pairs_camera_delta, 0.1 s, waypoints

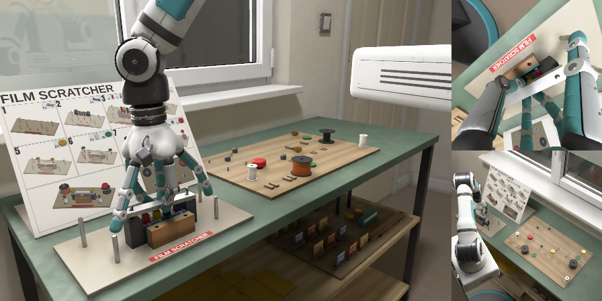R -121 94 623, 6 95 30, -66 -18 73, 20, tips 0 -18 147, 100 -33 140, 11 15 146, -11 14 147, -89 -29 145. Base. Camera 1103, -2 -96 -29

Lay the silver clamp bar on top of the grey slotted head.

position x=+1 y=+2 z=+0 rotation rx=+0.0 ry=+0.1 rz=-0.1 grip=-14 thumb thumb_x=+0 thumb_y=+13 thumb_z=-7 index index_x=+0 index_y=+0 index_z=+0 middle middle_x=-1 middle_y=-8 middle_z=-4 ring ring_x=+1 ring_y=-12 ring_z=-5 little little_x=+0 little_y=+0 little_z=+0 | base forward=+0 left=+0 turn_left=+0.0
